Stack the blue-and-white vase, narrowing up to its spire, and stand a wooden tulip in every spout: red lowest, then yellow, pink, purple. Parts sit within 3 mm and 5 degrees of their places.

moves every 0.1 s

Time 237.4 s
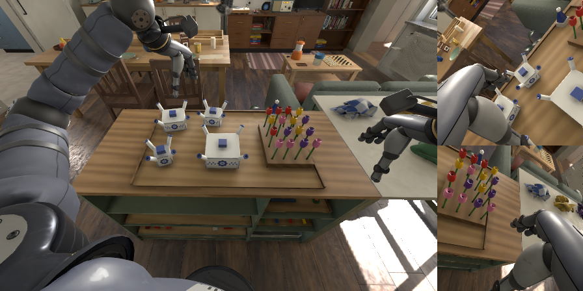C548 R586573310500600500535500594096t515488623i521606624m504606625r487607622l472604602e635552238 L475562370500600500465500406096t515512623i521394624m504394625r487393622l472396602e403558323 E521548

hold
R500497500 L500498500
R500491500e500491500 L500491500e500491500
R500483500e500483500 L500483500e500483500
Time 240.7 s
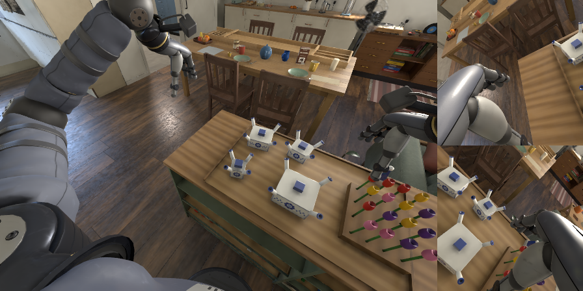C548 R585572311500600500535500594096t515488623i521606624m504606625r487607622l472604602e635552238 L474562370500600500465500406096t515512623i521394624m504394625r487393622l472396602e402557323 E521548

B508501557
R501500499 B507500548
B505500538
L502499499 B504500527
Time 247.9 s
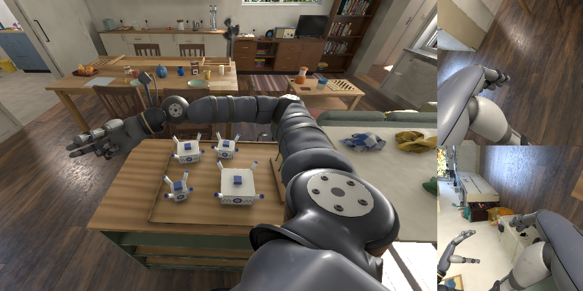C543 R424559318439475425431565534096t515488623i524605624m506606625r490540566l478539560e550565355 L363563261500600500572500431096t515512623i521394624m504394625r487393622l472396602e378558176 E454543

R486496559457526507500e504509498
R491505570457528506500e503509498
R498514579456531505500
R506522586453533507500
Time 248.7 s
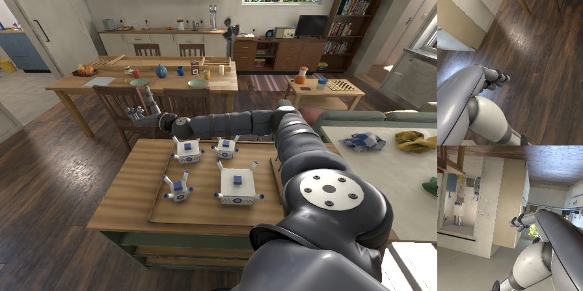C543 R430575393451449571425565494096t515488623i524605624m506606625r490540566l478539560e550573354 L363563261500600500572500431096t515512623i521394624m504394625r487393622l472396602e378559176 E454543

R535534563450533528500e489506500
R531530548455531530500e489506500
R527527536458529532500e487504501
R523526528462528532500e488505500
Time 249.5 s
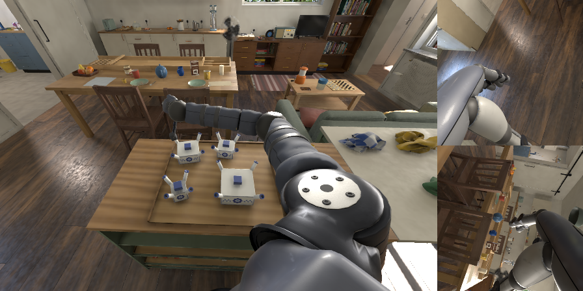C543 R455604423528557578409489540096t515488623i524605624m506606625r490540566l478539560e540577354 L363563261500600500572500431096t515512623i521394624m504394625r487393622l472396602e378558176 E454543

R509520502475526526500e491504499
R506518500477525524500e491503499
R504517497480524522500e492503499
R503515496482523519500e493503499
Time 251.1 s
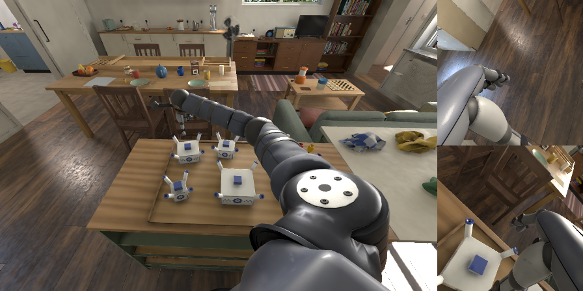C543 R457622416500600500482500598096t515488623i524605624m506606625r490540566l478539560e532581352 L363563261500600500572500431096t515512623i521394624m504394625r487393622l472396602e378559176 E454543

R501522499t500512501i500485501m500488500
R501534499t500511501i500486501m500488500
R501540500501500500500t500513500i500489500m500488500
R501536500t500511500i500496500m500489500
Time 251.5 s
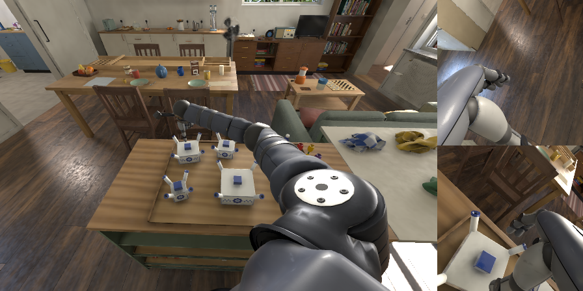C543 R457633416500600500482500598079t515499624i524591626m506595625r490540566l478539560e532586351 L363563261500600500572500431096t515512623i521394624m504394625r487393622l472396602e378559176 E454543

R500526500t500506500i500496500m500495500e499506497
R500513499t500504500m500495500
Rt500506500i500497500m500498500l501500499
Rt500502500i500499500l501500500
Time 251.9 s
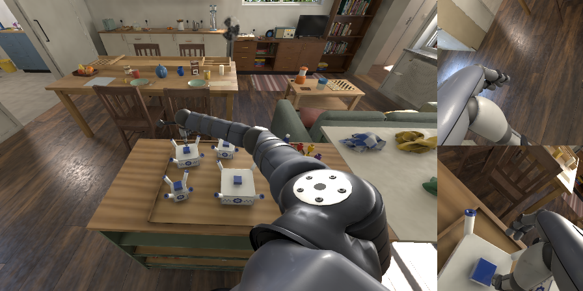C543 R457642416500600500482500598064t515507624i524586626m506587625r490540566l478539560e532588350 L363563261500600500572500431096t515512623i521394624m504394625r487393622l472396602e378558176 E454543

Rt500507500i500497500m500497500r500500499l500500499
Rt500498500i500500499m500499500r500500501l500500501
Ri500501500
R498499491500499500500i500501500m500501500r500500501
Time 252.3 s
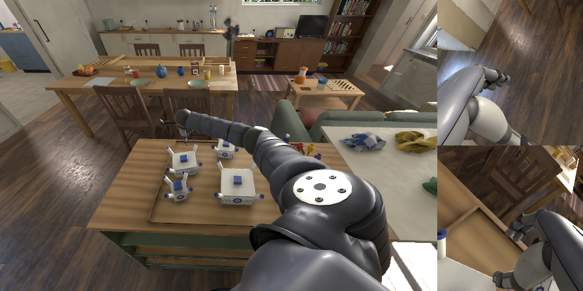C543 R457642416500600501482499598060t515510624i524585625m506585625r490540566l479539560e532588350 L363563261500600500572500431096t515512623i521394624m504394625r487393622l472396602e378558176 E454543

R496498479500498500500
R497496471500498500500l500500499
R498495469499497500500
R499499477
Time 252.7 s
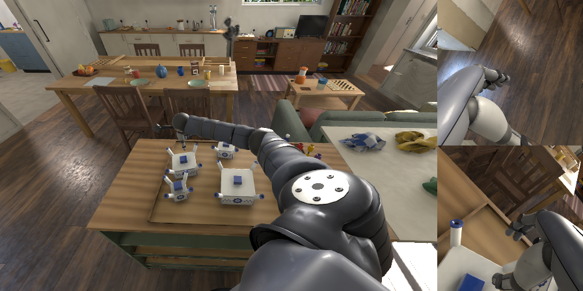C543 R456641407500600501480499598062t515508624i524585625m506585625r490540567l478539560e537589349 L363563261500600500572500431096t515512623i521394624m504394625r487393622l472396602e378558176 E454543

R500505487
R501506495
R500503498500499500500
hold
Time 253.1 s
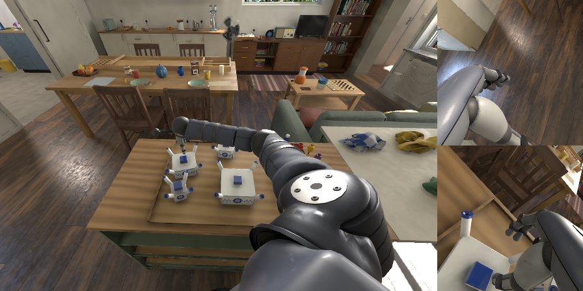C543 R456642401500600500478500598062t515508624i524585625m506585625r490540567l478539559e538590349 L363563261500600500572500431096t515512623i521394624m504394625r487393622l472396602e378558176 E454543

hold
R500497488
R499495477
R499499477
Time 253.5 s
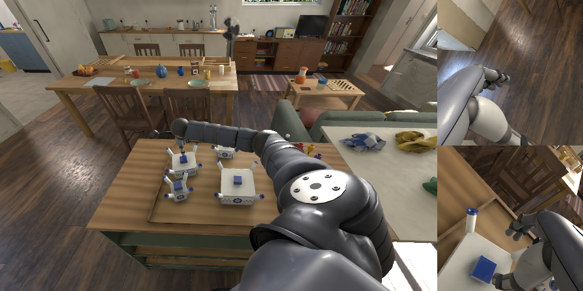C543 R456641397500600500477500597062t515508624i524585625m506585625r490540567l478539559e540590349 L363563261500600500572500431096t515512623i521394624m504394625r487393622l472396602e378558176 E454543

R499503483
R499504490
hold
hold
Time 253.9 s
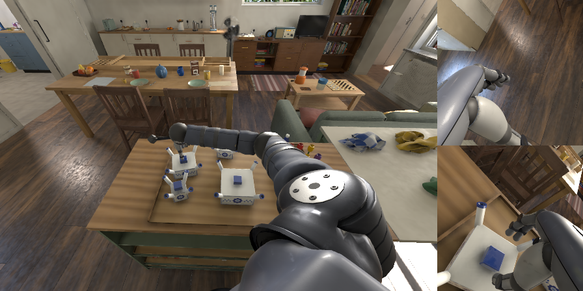C543 R456642392500600500478500597062t515508624i524585625m506585625r490540567l478539559e541592348 L363563261500600500572500431096t515512623i521394624m504394625r487393622l472396602e378558176 E454543

R500500500500500499500
hold
hold
R500507500t500504500i500496500m500496500
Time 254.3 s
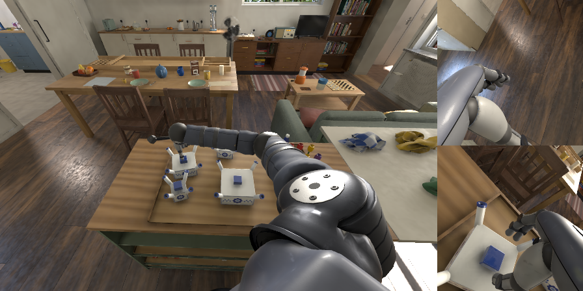C543 R456642392501600500478500597062t515508624i524585625m506585625r490540567l478539559e540592348 L363563261500600500572500431096t515512623i521394624m504394625r487393622l472396602e378559176 E454543

R500516500500500501500t500505500i500495500m500495500
R500522500t500505500i500495500m500495500
R500523500t500505500i500495500m500495500
R500520500t500504500i500495500m500495500
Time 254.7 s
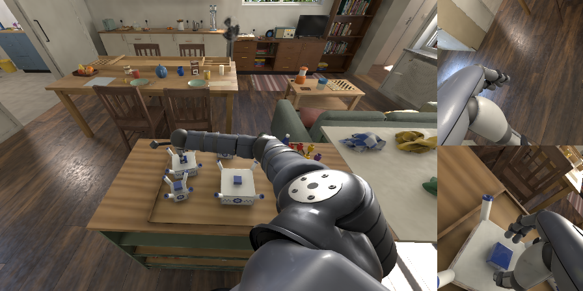C543 R455649392500600500477500597052t515513624i524580625m506580625r490540567l478539559e540595346 L363563261500600500572500431096t515512623i521394624m504394625r487393622l472396602e378558176 E454543

R501515500t500504500i500495500m500495500e498502499
R501508499t500504500i500495500m500495500
R500502500t500504500i500495500m500495500
Rt500504500i500495500m500495500
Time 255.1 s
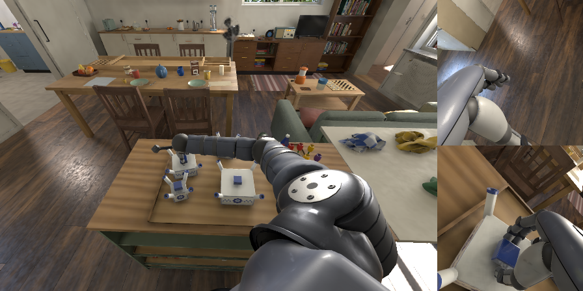C543 R456655392500600500478500597040t515518624i524573625m506573625r490540567l478539559e539595346 L363563261500600500572500431096t515512623i521394624m504394625r487393622l472396602e378559176 E454543

Rt500504500i500495500m500495500
Rt500504500i500499500m500499500
Rt500504500
Rt500506499i499496499m500496499r500500499
Rt501520495i499488497m500488496r500500497l501500498
Rt503533488i498480494m500481493
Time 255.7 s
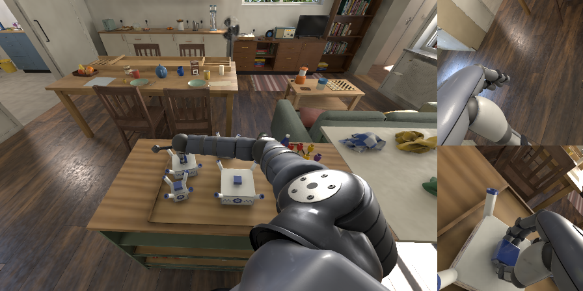C543 R456655392500600500478500597031t515523624i524569625m506569625r490540565l479539558e539595346 L363563261500600500572500431096t515512623i521394624m504394625r487393622l472396602e378559176 E454543

Rt504537485i498479493m499480491r500500497l501501497
R500498499t504538485i497479494m499480492r500500497
R501489500500501500500r500500497l501500498
R503478501r500500497l500500498
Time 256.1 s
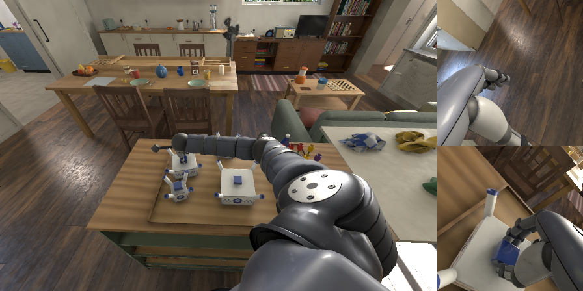C543 R456653392500600500478500598030t516524624i523568626m506568625r490540562l479540555e540595346 L363563261500600500572500431096t515512623i521394624m504394625r487393622l472396602e378558176 E454543

R510464503500502500500i498479493r500500497l500500498
R519454504500503500500
R526449503500504500500r500501497l500501498
R531450501500504500500
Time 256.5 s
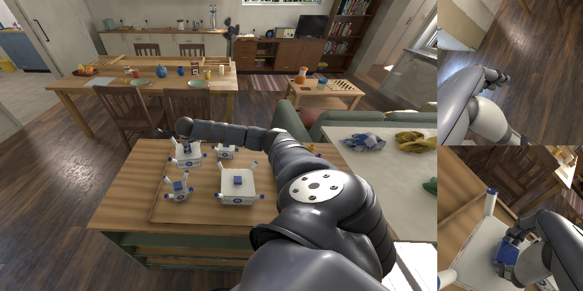C543 R463637393500600500482500598030t516524625i524568626m506568625r490540559l479540553e547589349 L363563261500600500572500431096t515512623i521394624m504394625r487393622l472396602e378558176 E454543

R535454498500504500500e532476504
R538456495500505500500r500501498l500501498e534475502
R541461490500505500500e537475498
R543466485499505500500e540475494
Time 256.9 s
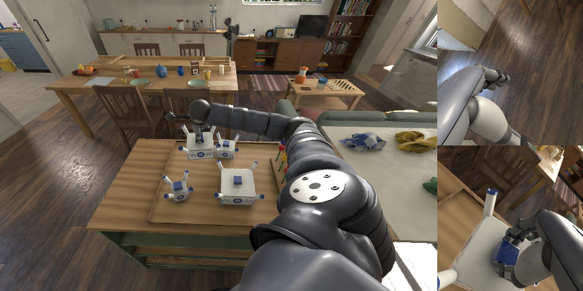C543 R481617390500600500490500599030t516524625i524568626m506568625r490542556l478542551e561579349 L363563261500600500572500431096t515512623i521394624m504394625r487393622l472396602e378559176 E454543

R546473479499504500500t504538484r499502499e542472490
R547481474500504500500
R547491470500505500500
R545500467499505500500
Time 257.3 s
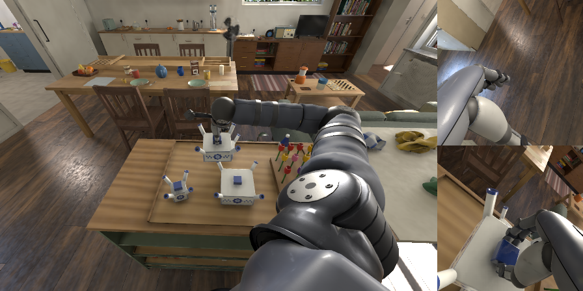C543 R501611379499600500496500600030t516524624i524568626m506568625r490543556l478542551e580566343 L363563261500600500572500431096t515512623i521394624m504394625r487393622l472396602e378559176 E454543

R542509464499504499500
R538516463500503499500
R533524464500503500500
R527528467499503500500
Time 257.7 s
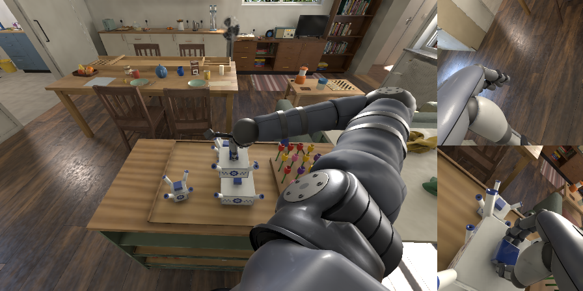C543 R517620364500600501501499600030t516524624i524568626m506568625r489543556l478542551e593549334 L363563261500600500572500431096t515512623i521394624m504394625r487393622l472396602e378559176 E454543

R519526476
R511521486499502500500
R504511494
R501503497
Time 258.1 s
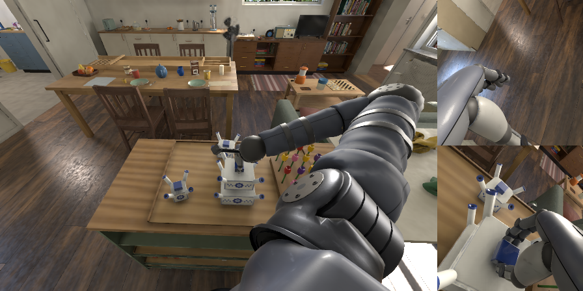C543 R521628359499600499504501600030t516524624i524568626m506568625r489543556l478542551e594547332 L363563261500600500572500431096t515512623i521394624m504394625r487393622l472396602e378559176 E454543

R500498499
hold
hold
hold
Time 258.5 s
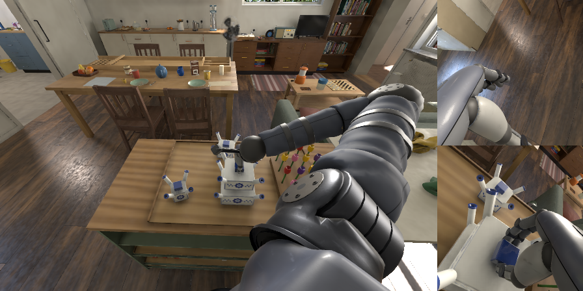C543 R521628359500600499503501600030t516524624i524568626m506568625r489543556l478542551e594547333 L363563261500600500572500431096t515512623i521394624m504394625r487393622l472396602e378559176 E454543

R500499502501499500500
R500501503501498501500
R500503501
R500504499
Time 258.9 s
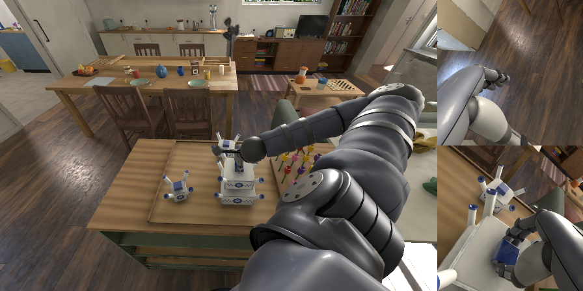C543 R521630359499600500502500600030t516524624i524568626m506568625r489543556l478542551e595547333 L363563261500600500572500431096t515512623i521394624m504394625r487393622l472396602e378559176 E454543

R500506499
R500508500
R500509499
R500508499
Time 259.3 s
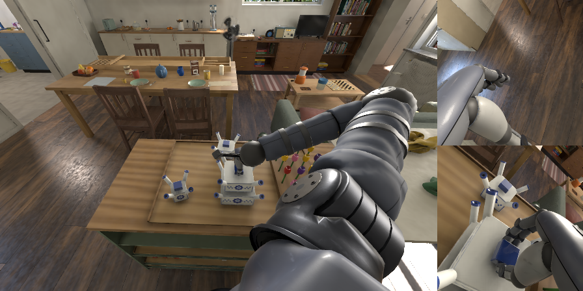C543 R521634359499600500502500600030t516524624i524568626m506568625r489543556l478542551e594549334 L363563261500600500572500431096t515512623i521394624m504394625r487393622l472396602e378559176 E454543

R500506499
R500503500
hold
R500499499
hold
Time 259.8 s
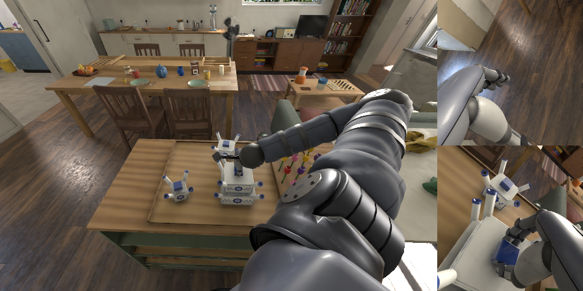C543 R521636359499600500502500600030t516524624i524568626m506568625r489543556l478542551e593550334 L363563261500600500572500431096t515512623i521394624m504394625r487393622l472396602e378559176 E454543

hold
R500499500t502529490i498484495m500485494
Rt501510498i499495499m500495499
R500498499t500499500i500501500m500501500
Rt500498500i500502500m499502500
Rt500497500i500503500m500503500
Rt500497500i500504500m500504500
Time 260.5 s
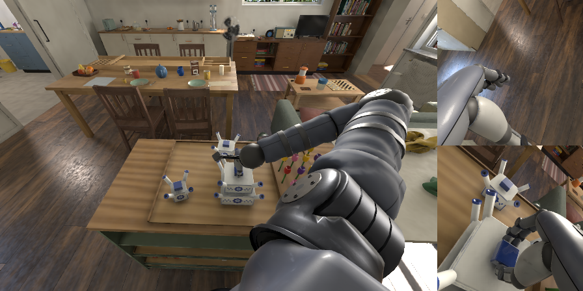C543 R521635360499600500502500600036t516520625i524571626m506571626r489543556l478542551e593550334 L363563261500600500572500431096t515512623i521394624m504394625r487393622l472396602e378559176 E454543

Rt500490500i500511500m500511500r500498504l500499504
Rt500487500i500514500m500514500r500499504l500499503
R500499500t500490500r500498507l501498506
R500491500i500505499m500505499r500499504l501499503
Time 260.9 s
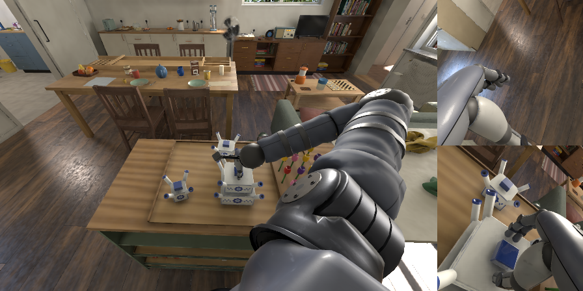C543 R521635360499600500502500600060t515509625i524584626m506584626r490542560l478540554e593550334 L363563261500600500572500431096t515512623i521394624m504394625r487393622l472396602e378559176 E454543

R500481501t500499500r500500504l500500503
R498479507500501500500r500500502l500500502
R495482516500502500500r500500502
R492486531500503500500r500500502
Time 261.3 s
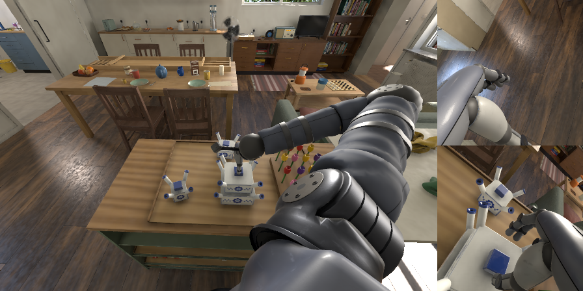C543 R520628362499600500503500600063t515508625i524585625m506585625r490541564l478540558e594547333 L363563261500600500572500431096t515512623i521394624m504394625r487393622l472396602e378559176 E454543

R489489544500504500500r500500502l501500501
R488495552500505499500r500499501
R488500554500505499500
R490506554500504500500l500499501
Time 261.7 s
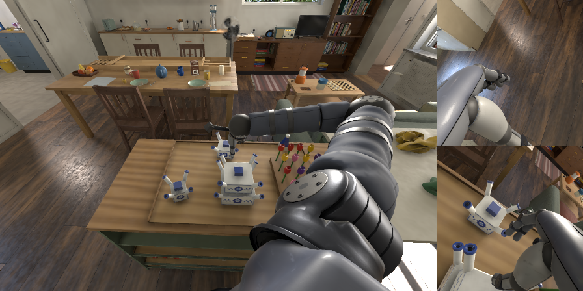C543 R515625383500600500510500600063t515508625i524585625m506585625r490540566l479540559e589558338 L363563261500600500572500431096t515512623i521394624m504394625r487393622l472396602e378559176 E454543

R492510553501504500500
R493515552501503500500
R494520552501503499500e473526513
R495524549
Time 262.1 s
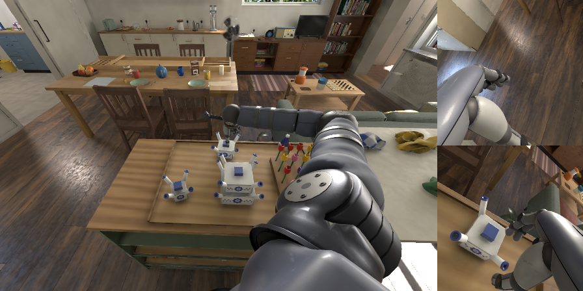C543 R511631406500600499515501599062t515508625i524585625m506585625r490540566l478539560e579570344 L363563261500600500572500431096t515512623i521394624m504394625r487393622l472396602e378559176 E454543

R496526544501502500500
R498525533
R499520521
R500512510
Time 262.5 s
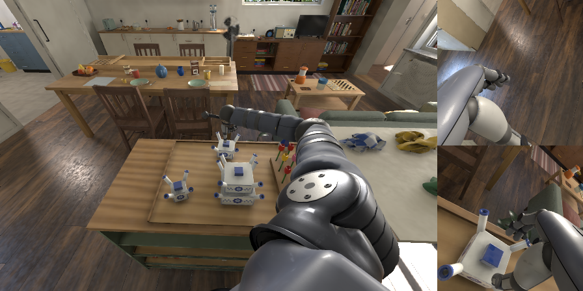C543 R510640420500600499517501599062t515508625i524585625m506585625r490540566l478539560e569578346 L363563261500600500572500431096t515512623i521394624m504394625r487393622l472396602e378558176 E454543

hold
hold
hold
R501508500t500503499i500495500m500496500
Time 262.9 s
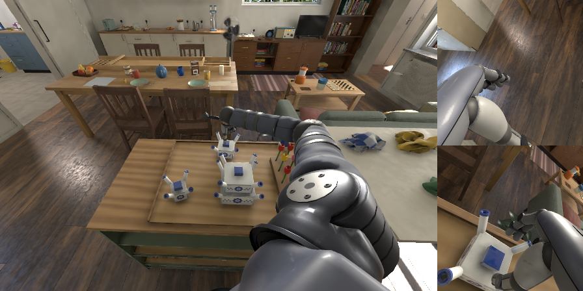C543 R510642422500600500517500599062t515508625i524585625m506585625r490540566l478539560e568579347 L363563261500600500572500431096t515512623i521394624m504394625r487393622l472396602e378559176 E454543

R502517501501500499500t500504499i500494500m500495500
R501522500t500505500
R500523500t499505500i500495500m500495500
R501520500t499505500i500495500m500495500
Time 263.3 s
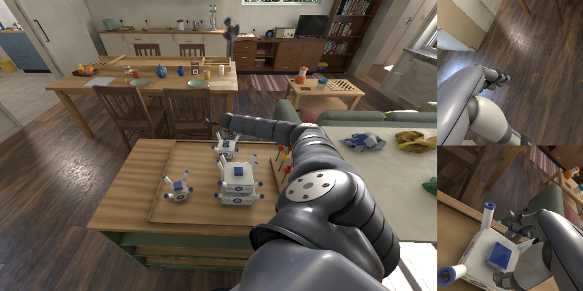C543 R510649422501600501516499599053t516512624i524580625m506581625r490540566l478539560e566582346 L363563261500600500572500431096t515512623i521394624m504394625r487393622l472396602e378559176 E454543

R500515500t500504500m500495500
R500508500t500504500i500496500m500495500
Rt500504500i500496500m500495500
Rt500504500i500496500m500495500
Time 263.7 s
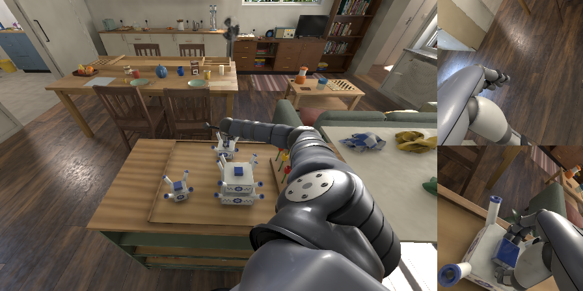C543 R510655422501600501516499599041t515518624i524573625m506573625r490540566l478539560e565584346 L363563261500600500572500431096t515512623i521394624m504394625r487393622l472396602e378559176 E454543

Rt500504500i500496500m500496500
Rt500504500i500496500m501500500
Rt500504500i500501500m500501500
Rt500500501
Rt501513497i499494499m499493498r500500499l501501499
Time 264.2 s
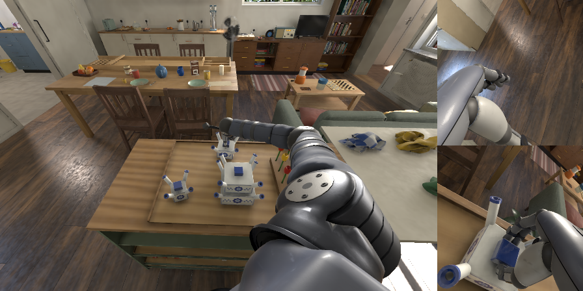C543 R510655422501600501517499599035t515522624i524571625m506572625r490540566l478539560e565584346 L363563261500600500572500431096t515512623i521394624m504394625r487393622l472396602e378559176 E454543

Rt502527492i498485497m499485495r500500497l501501497
Rt504538484i498479494m499480492
Rt504536485m500481493r500500497l501500497
Rt504537485i498480494m500481493r500500497l501500498
Rl501500498
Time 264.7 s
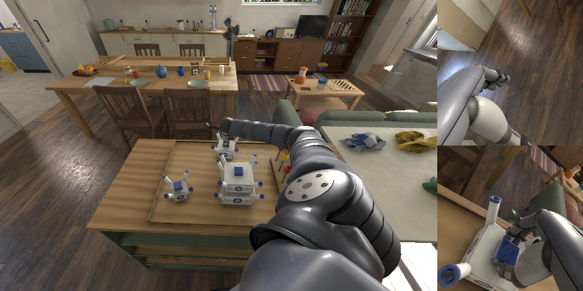C543 R510655422501600501517499599030t515525624i525569625m506570625r490540562l479539556e565584346 L363563261500600500572500431096t515512623i521394624m504394625r487393622l472396602e378559176 E454543

Rr500500497l500500498
hold
Rr500501497l500500498
hold
R500498500r500501498l500501498
R500490500
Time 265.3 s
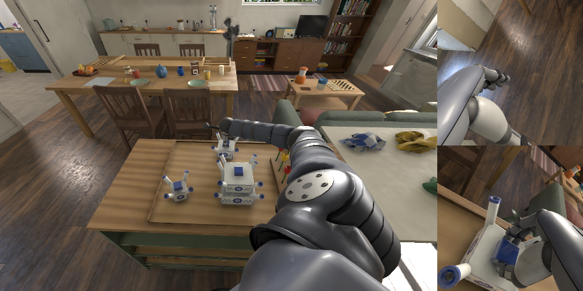C543 R510655422501600501517499599030t515525624i525569625m506569625r490541558l479540553e565584346 L363563261500600500572500431096t515512623i521394624m504394625r487393622l472396602e378558176 E454543

R500479500500498500500
R500464498500493501500r500501499l500501499
R501453496500487500500
R501448493500483500500
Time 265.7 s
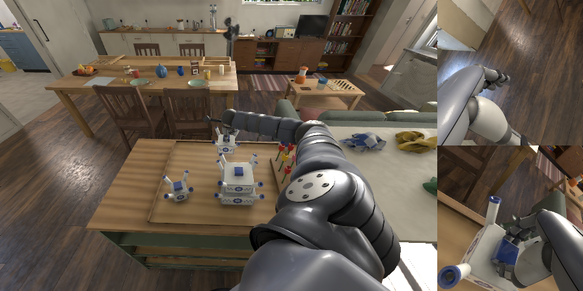C543 R511645421500600500510500600030t515525624i525569625m506569625r490541557l478541551e571578345 L363563261500600500572500431096t515512623i521394624m504394625r487393622l472396602e378558175 E454543

R501449490500482500500r500502499
R502452488500482500500
R502453486500482500500
R502455484499481500500
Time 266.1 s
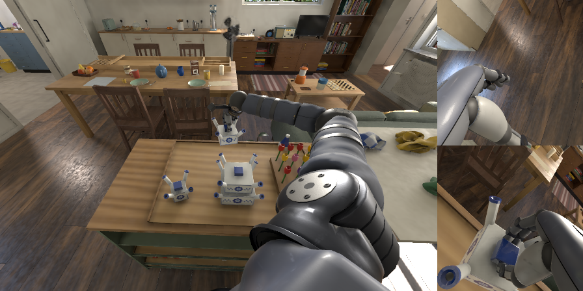C543 R511624417501600501483499599030t515525624i525569625m506569625r490543556l478541551e581566343 L363563261500600500572500431096t515512623i521394624m504394625r487393622l472396602e378558176 E454543

R502457482499481500500
R502460480500481500500
R503462479500482501500
R504465476499482500500
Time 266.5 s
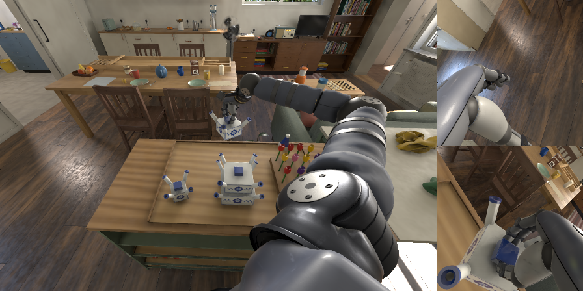C543 R512604408501600501453499588030t515525624i525569625m506569625r490543556l478541551e589556338 L363563261500600500572500431096t515512623i521394624m504394625r487393622l472396602e378558176 E454543

R504466474499481500500
R504469471500481500500
R505473469500482500500e517482482
R505478465499482500500e516484481
